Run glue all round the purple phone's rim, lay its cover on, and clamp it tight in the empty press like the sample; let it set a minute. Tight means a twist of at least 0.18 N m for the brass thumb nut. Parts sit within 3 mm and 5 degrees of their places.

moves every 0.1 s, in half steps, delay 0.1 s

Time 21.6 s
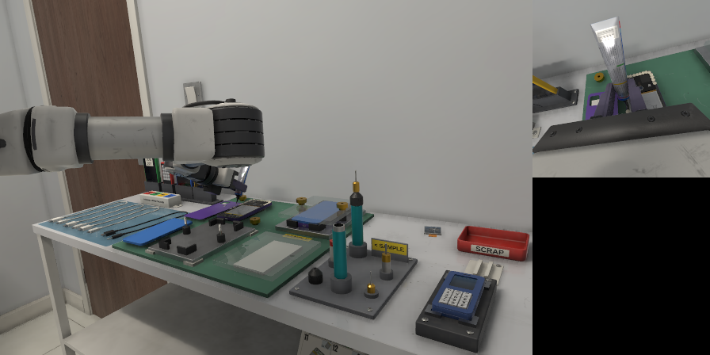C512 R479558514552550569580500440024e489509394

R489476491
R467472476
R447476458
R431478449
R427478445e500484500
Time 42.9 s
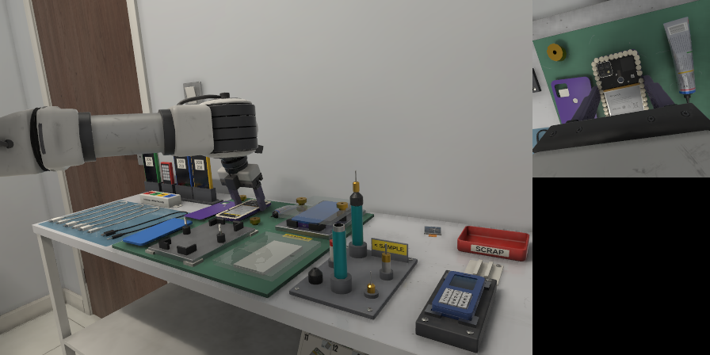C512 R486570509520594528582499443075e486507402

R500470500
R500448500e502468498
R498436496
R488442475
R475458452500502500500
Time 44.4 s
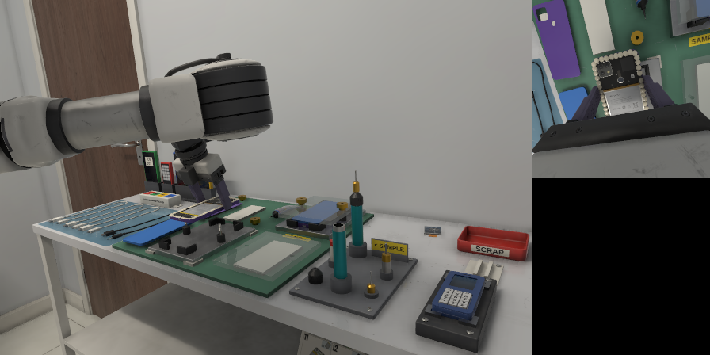C512 R466556466521594528581500441075e492496370

R472502440e495492454
R482500463e496490472
R489500481498502500500
R495500490
R498500496500500500500
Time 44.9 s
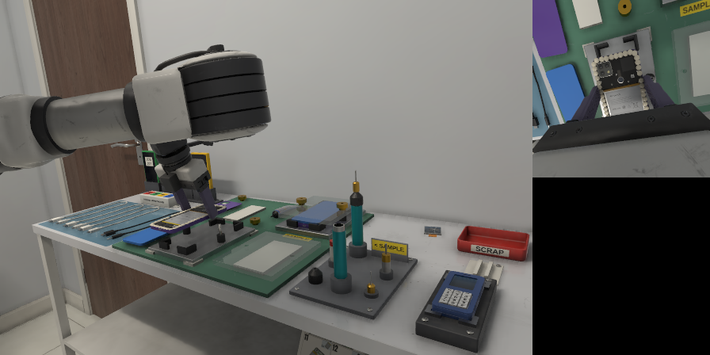C512 R460557455521594527580500440075e491495359

hold
hold
R505510508
R515522517
R521528523
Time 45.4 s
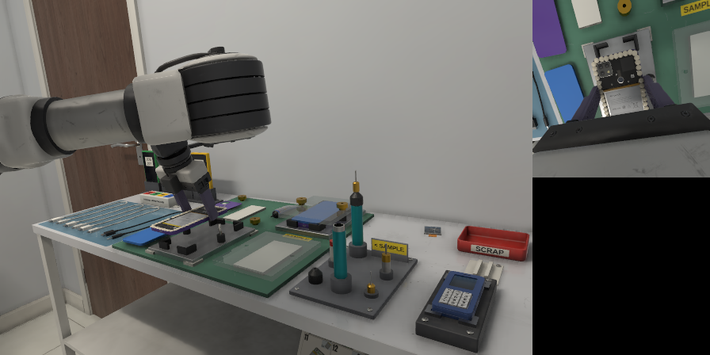C512 R461558456521594527580500440075e491496359

R521530523
R515526517
R507522509
R504518502
R500518500
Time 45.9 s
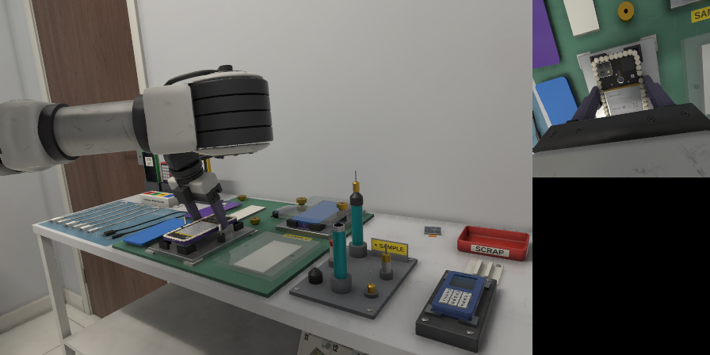C512 R465566460521594527580500440075e492500362

R498516500
R500516500
R500512500
hold
hold
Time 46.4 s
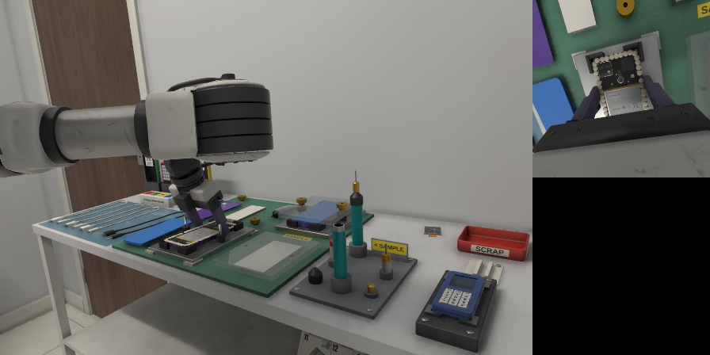C512 R465569460522594527580499440075e492502363

hold
R498502500500500502510
R498502500500500502506
hold
hold
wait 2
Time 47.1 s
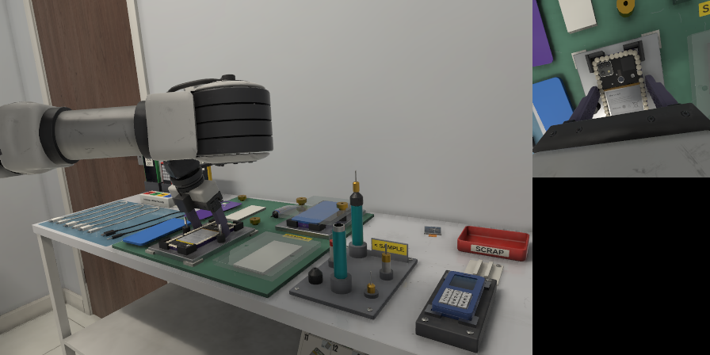C512 R465569460521594528580500440081e492502363

R500490500
R500472500
R499452508
R498434526500500500503
R495442554
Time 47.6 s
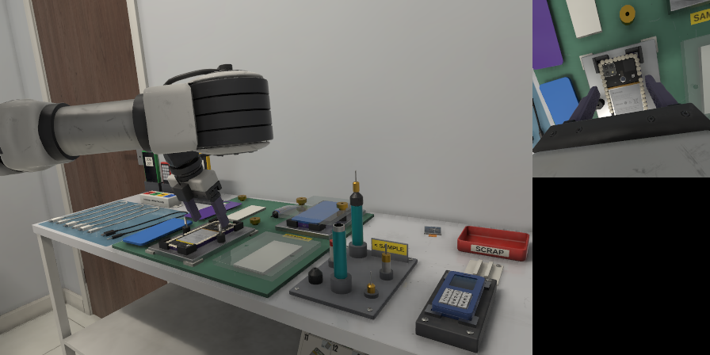C512 R465562461521594527580500440081e492500363

R491472582498502500500
R488496599498504500500e495492608
R487506605500504500500e489500608
R487506605e483508601
R487508603500502500500e478506597
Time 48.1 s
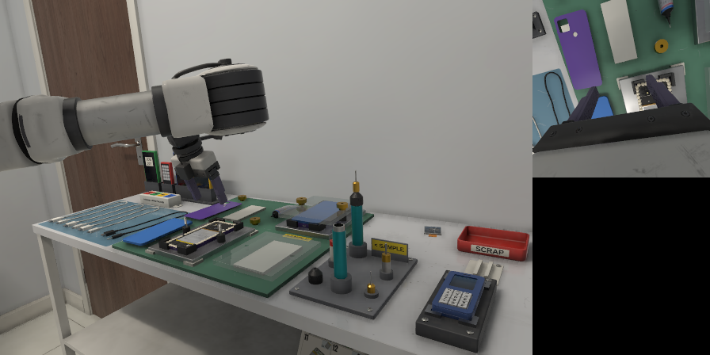C512 R462557485521594526578500438084e491496385

R487508601500504500500
R490506598
R491506580
R495506554
R498504530502502500500
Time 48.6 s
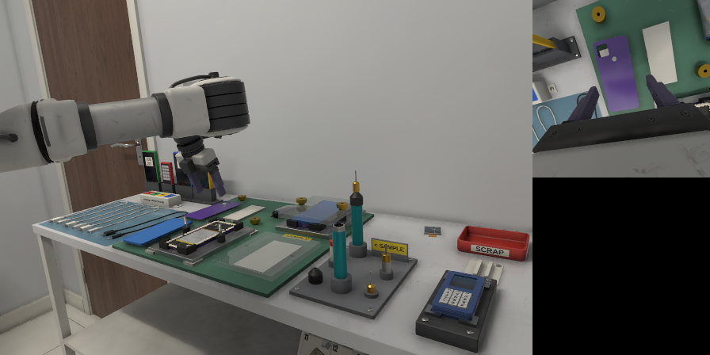C512 R458558509522594526577500437084e483498410

R501500514
R500500506
R500500502
hold
hold
R506510506
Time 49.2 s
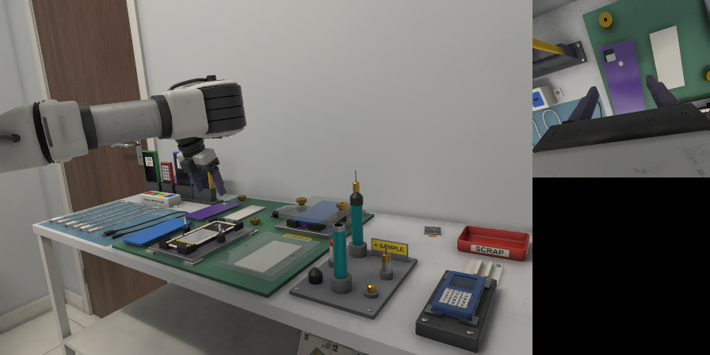C512 R458558512522594526577500436084e481499413

R513520513
R519532521
R523538524
R519538519e493512514
R511532511
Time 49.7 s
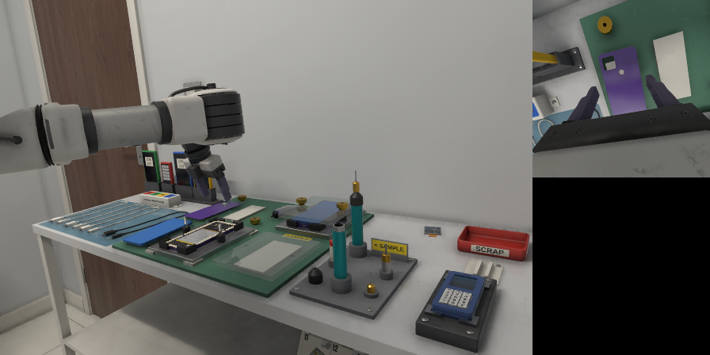C512 R462564516522594526577500436084e480503415

R504524504
R500522502
R500512500
R500504500
hold
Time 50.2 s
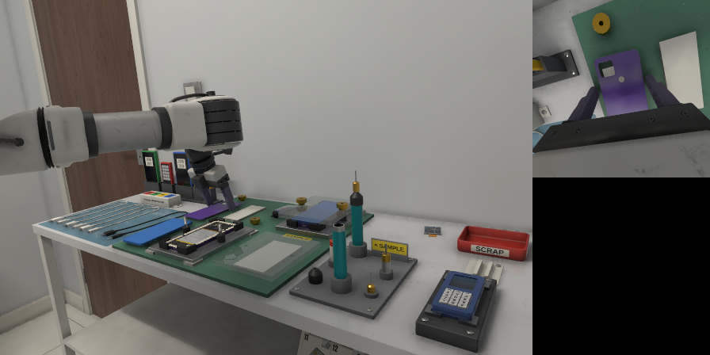C512 R463571518522594526577500436084e479505417

hold
R500500500500500500460
R500500500500500500460
R500500500500500500460
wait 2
R500500500500500500490
R500500500500500500490
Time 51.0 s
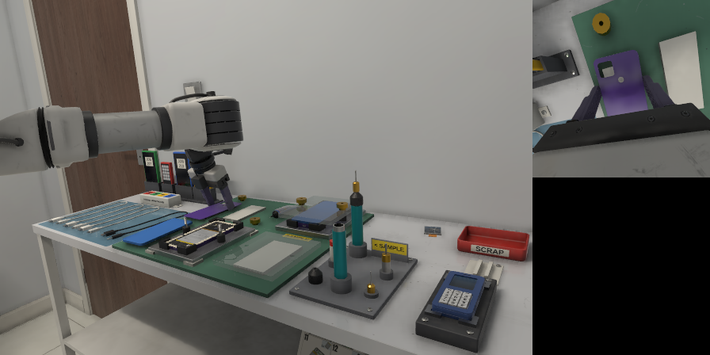C512 R463571518522594526577500436074e479505417

R500500500500500500490
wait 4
R500480500
R500460496
R501436484
R502428468
R502446436500498500500e525462448
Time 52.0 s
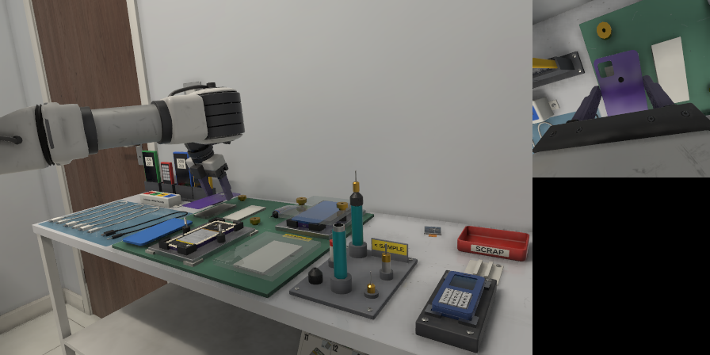C512 R463561515522594527577500436074e480502415

R502476408
R503494394500498500500
R503502392498496500500
R503502392
R503502392e521496399
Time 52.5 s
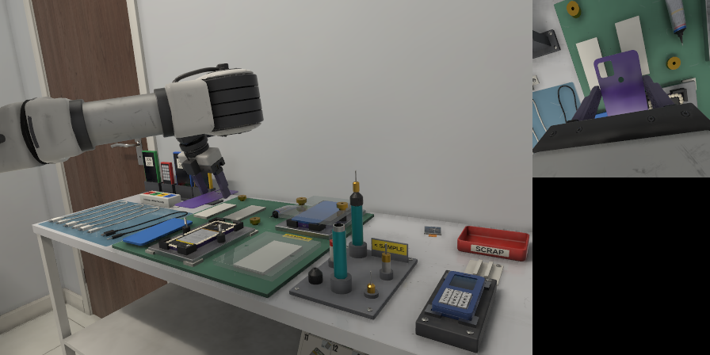C512 R464556490522594527578500438074e489497394

R503502392500498500500e515492393
R501504394500496500500e507494396
R500512406e502502404
R501520426498498502500
R501528458
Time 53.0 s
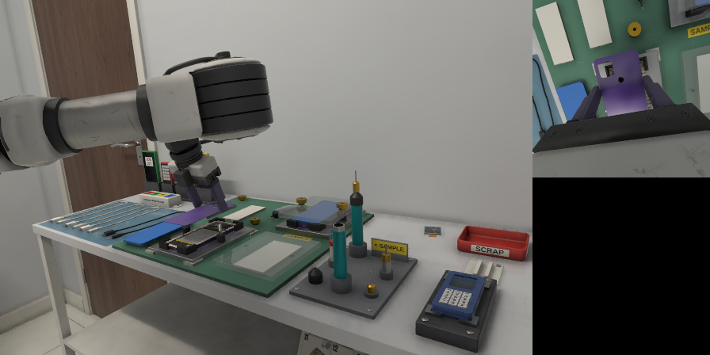C512 R465558463521594528580500440074e492496367

R501530484
R500522498500500500500
R500512502
hold
hold
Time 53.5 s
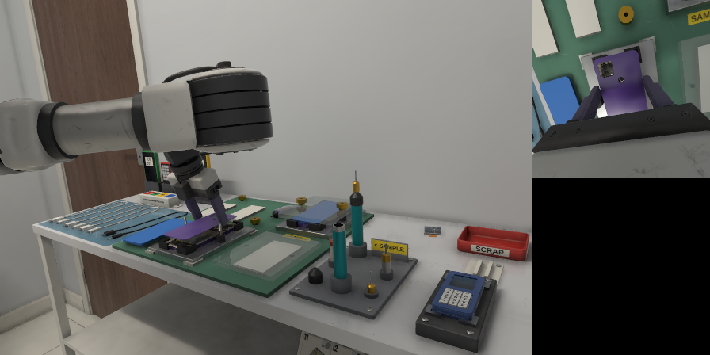C512 R465563460521594527580500440074e492499362

R500500500
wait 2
R500508500
R500518500
R500522500
R500518500
R500510500
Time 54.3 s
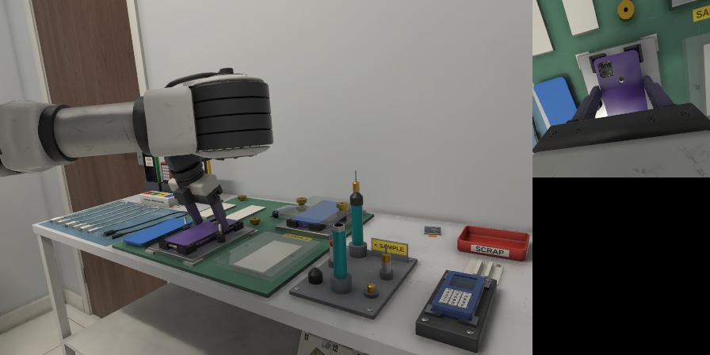C512 R465566460521594527580500440074e492501362

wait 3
R500498500
hold
hold
R502502500
hold
R500502500
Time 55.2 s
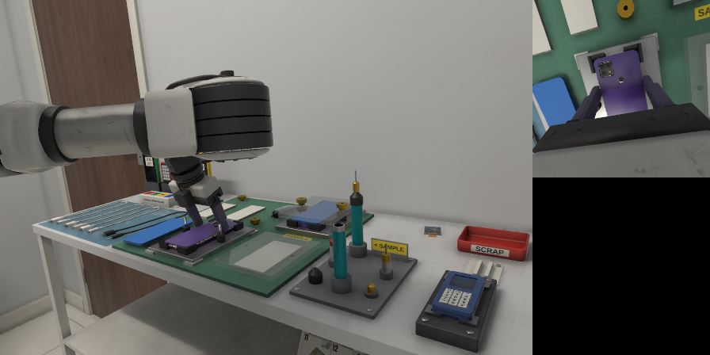C512 R465567460521594527580500440074e492501362

hold
hold
R500502500500500500506
R500504500
hold
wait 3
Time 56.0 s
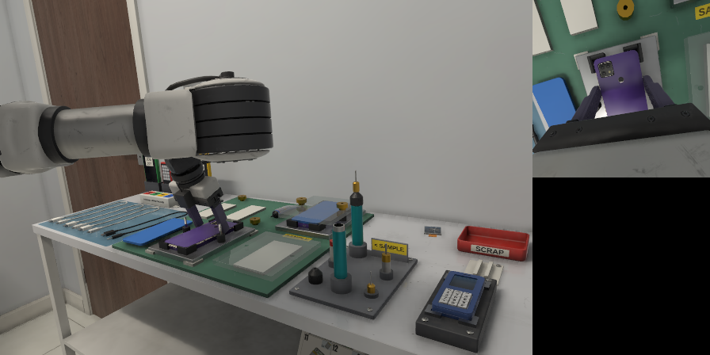C512 R465567460520594527580500440074e492502362

R500504500500500500510
R500504500500500500507
hold
hold
hold
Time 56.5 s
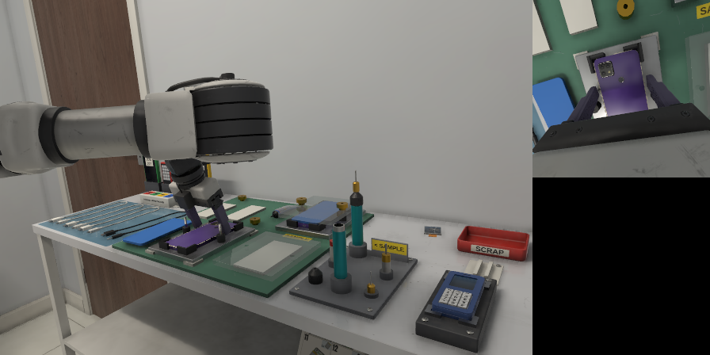C512 R465568460520594527580500440084e492502362

hold
hold
hold
R500484500
R498466502500500500504
R484448507
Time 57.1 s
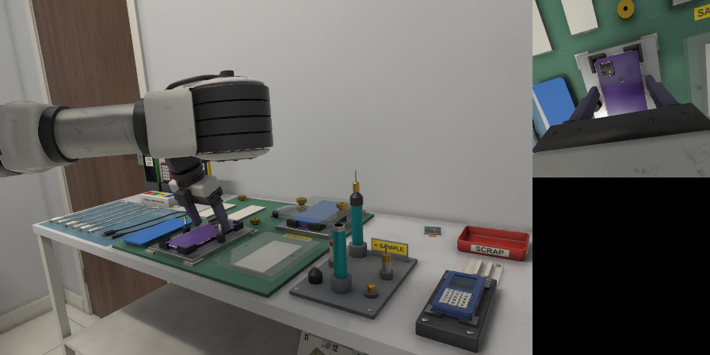C512 R465566460520594527580500440081e492501362

R463442512498498500500
R436460522e502470554
R418486531498498502500e501484576
R408502534498496502500e496496592
R408506532e492504594
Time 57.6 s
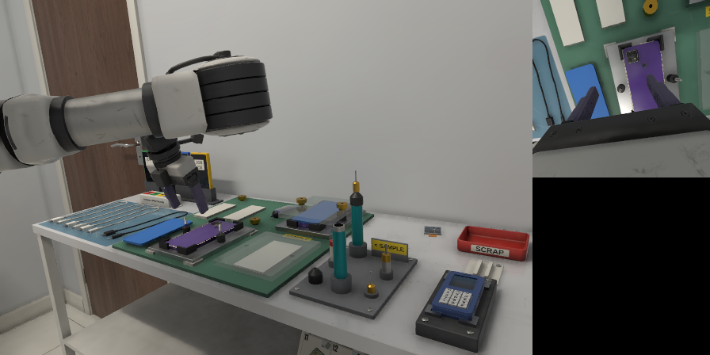C512 R451556465519594527581500441085e492495373

R412506530e488502591
R420506527500498502500e483500583
R443506520e486502559
R467502512498498500500
R484500505
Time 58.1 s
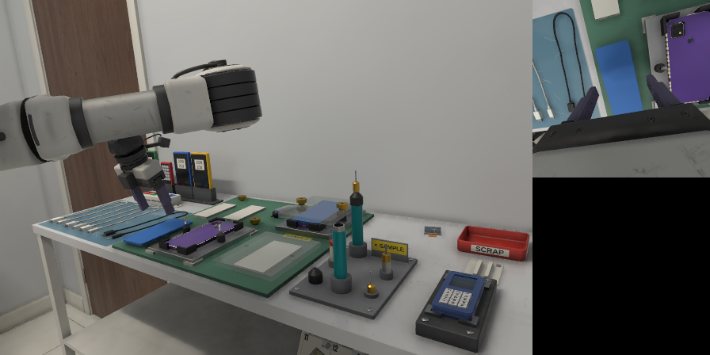C512 R431558472519595526582500442085e488495396

R492502503
hold
hold
hold
R506510506
R513520515
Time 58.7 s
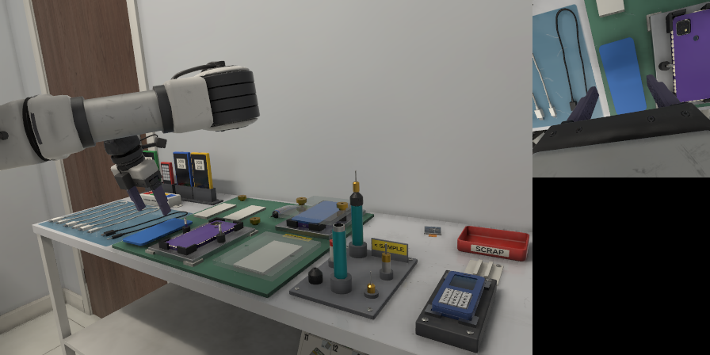C512 R429558472519595526582499443085e487495399

R521532523500498502500
R522538526502496502500
R519538521
R511532515
R506526506
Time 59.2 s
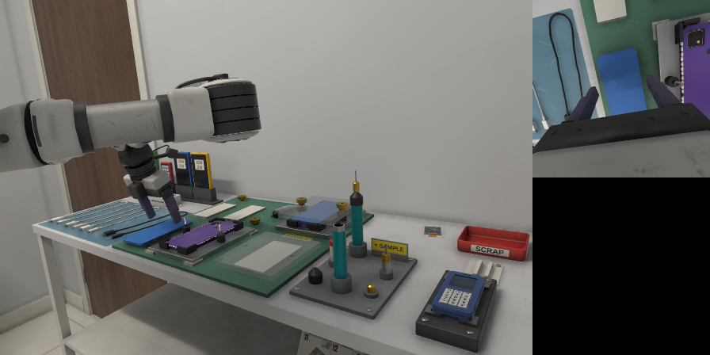C512 R433565477517595527583500444085e488500398

R502520502
R500512500
hold
hold
hold
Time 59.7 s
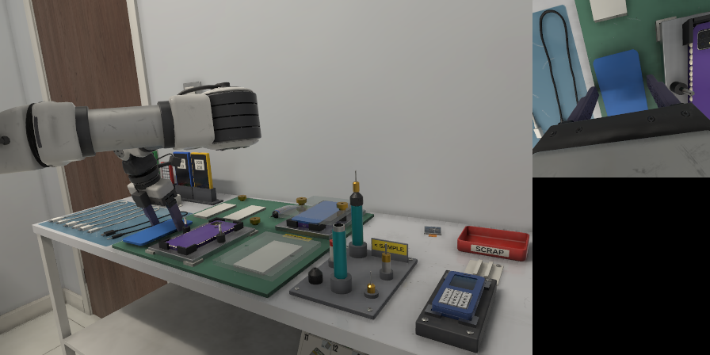C512 R434571479517595527583500444085e488503399

R500500500500500500460
R500500500500500500460
R500500500500500500460
hold
R500500500500500500460
R500500500500500500490
R500500500500500500490
R500500500500500500490
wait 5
R500480500
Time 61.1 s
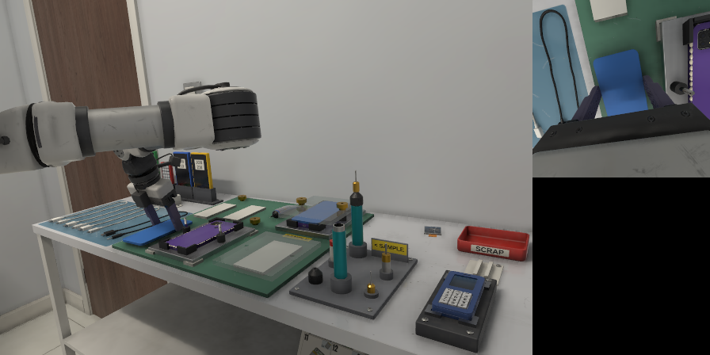C512 R434571479517595527583500444074e488503399

R502458498
R515436491
R533428480
R560450464500504500500e515466429
R581480449
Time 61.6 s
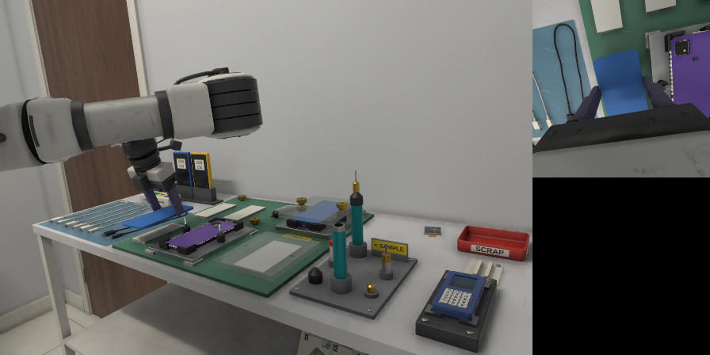C512 R438559477517595527583501444074e489497394

R592496444500504500500
R592502444498506500500
R581512449
R565522458500504498500e499504426
R538528476e499506458
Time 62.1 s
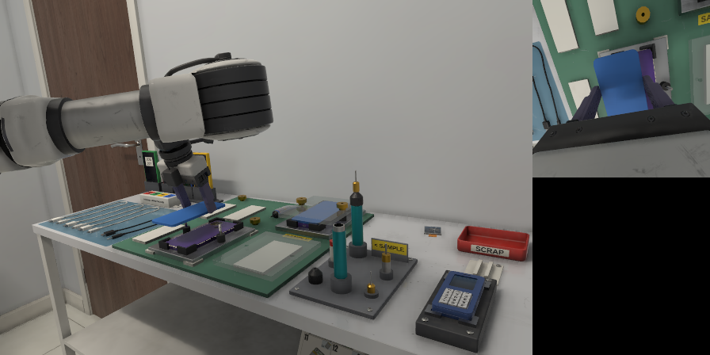C512 R460557463518595526581500441074e492496368

R512528493e501510486
R500520500e500512504
R500510500
R500504500
hold
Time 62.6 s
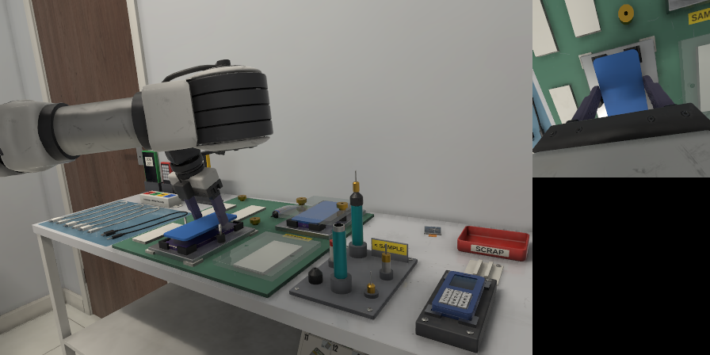C512 R465563460520595526580500440074e492499363

hold
hold
R500508500
R500516500
R500518500
R500516500
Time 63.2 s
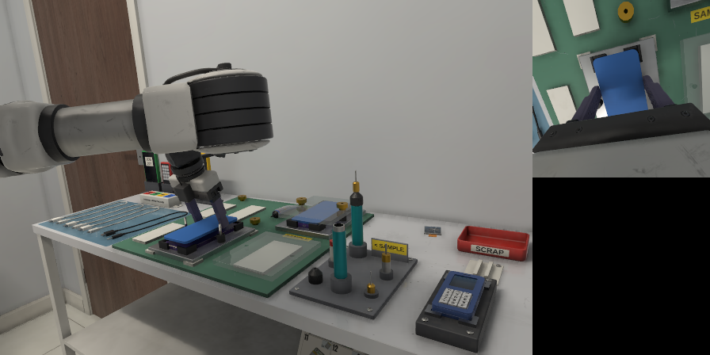C512 R465565460519595526580500440074e492500363

hold
R500504500
hold
hold
R500502500498500500510
R500502500498500500507
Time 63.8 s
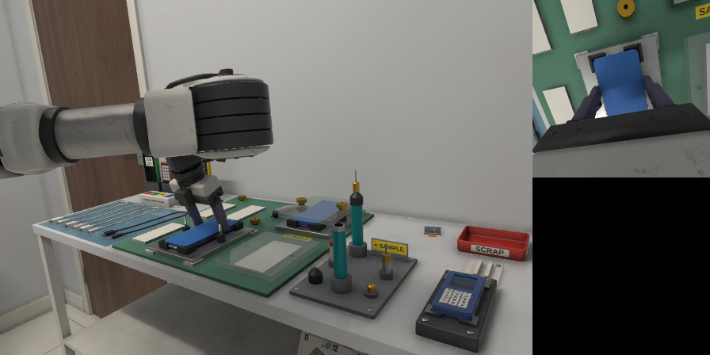C512 R465567460519595526580500440074e492501363

hold
R500502500500500500500
hold
hold
R500490500
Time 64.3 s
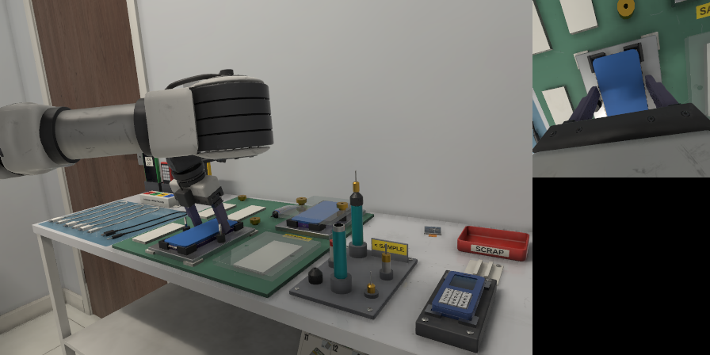C512 R465567460519595525580500440081e492501363

R500472500
R511454487
R528440466
R546448443
R559470426e476482400
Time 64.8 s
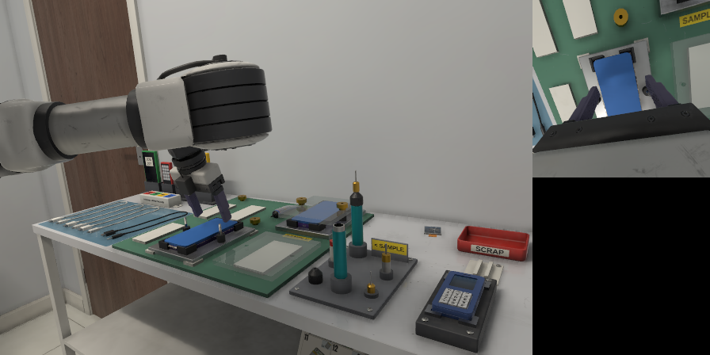C512 R468558457519595526580500440081e491497358

R566488416500502500500
R568494412
R568496414
R565496418e454502411
R555496431e459498427
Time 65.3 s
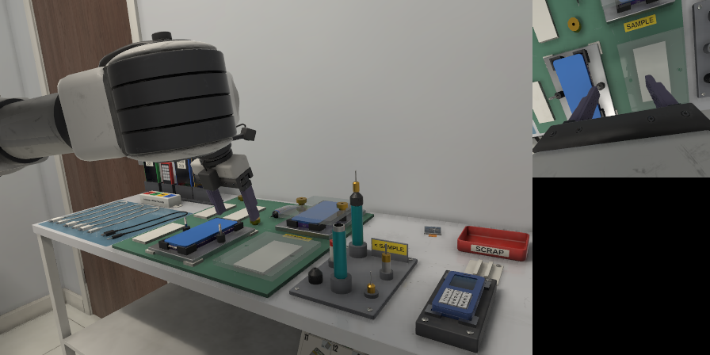C512 R485554435519595526579500439081e482496330

R537496452
R520498473
R509500489
R504500496
hold
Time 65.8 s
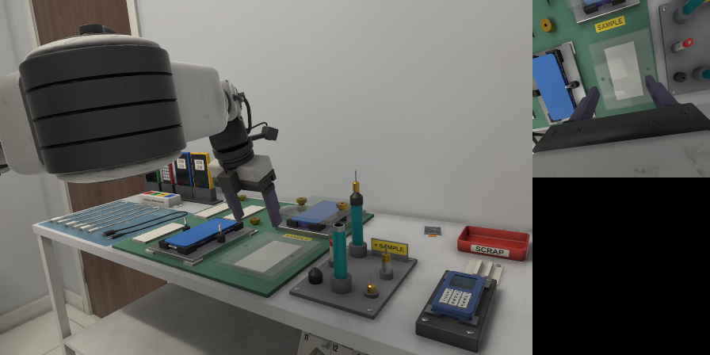C512 R494553424519595525579500439081e476496318

hold
R500500500
hold
R506504506
R517510521
R533518540
R550526559
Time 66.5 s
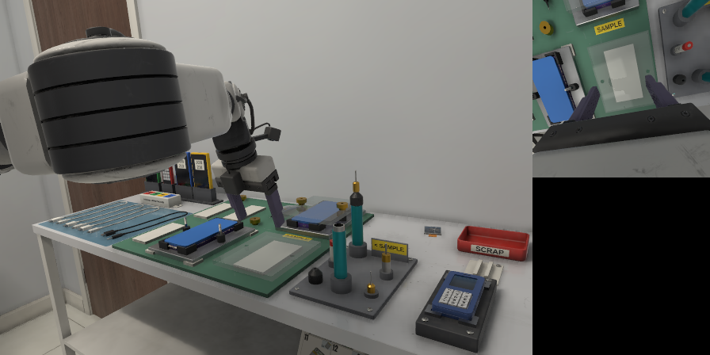C512 R496554426519595525579500439081e477496320

R560532570e540514569
R563534574500498498500
R556536564
R537540545
R519542521
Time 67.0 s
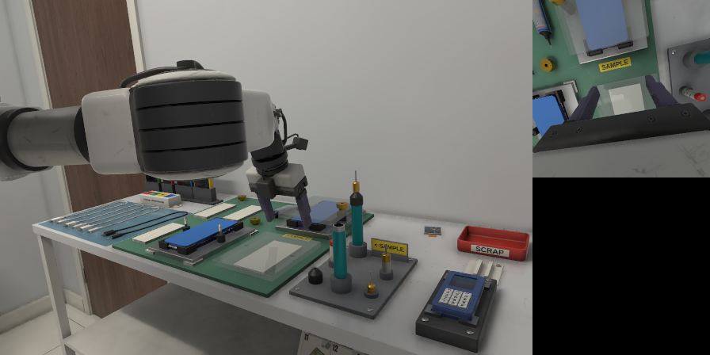C512 R510562443519595525580500440081e486501338

R506538504
R495528492
R485512481
R480502475
R478500471e488496469
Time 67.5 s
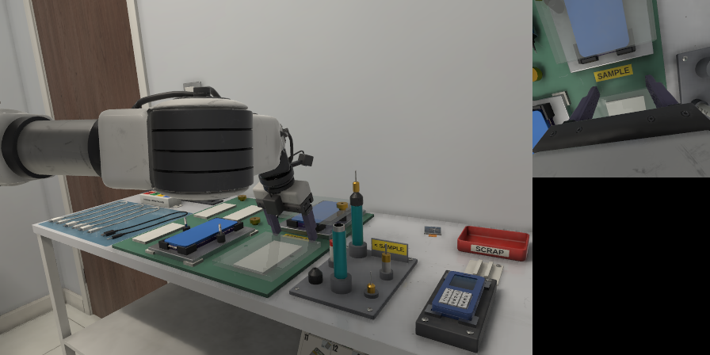C512 R511570444520595526580500440081e487506339

R478500471e488494471
R478500471e488494471
R478502473e488496473
R480502475
R485500481
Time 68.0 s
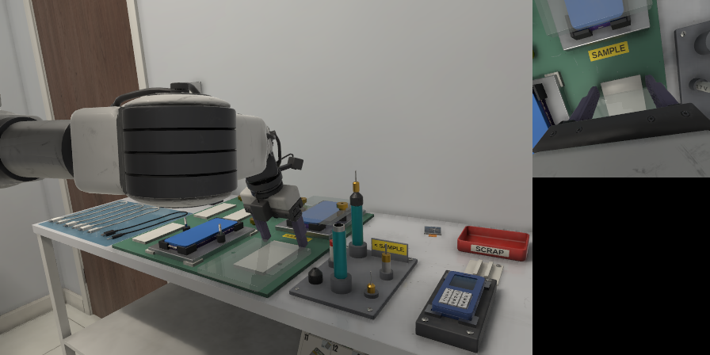C512 R506570437520594526580499440081e484505331

hold
R498500498
hold
hold
R500486498
R498468496
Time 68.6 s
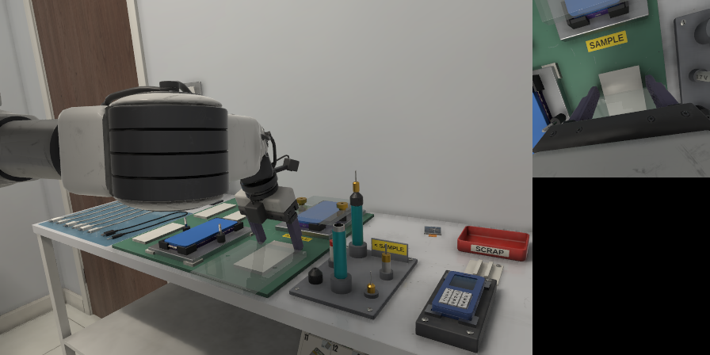C512 R504570434520595526580500440081e482505329

R487448483
R474440466
R459446447
R450460435e454472433
R448472433e448478431
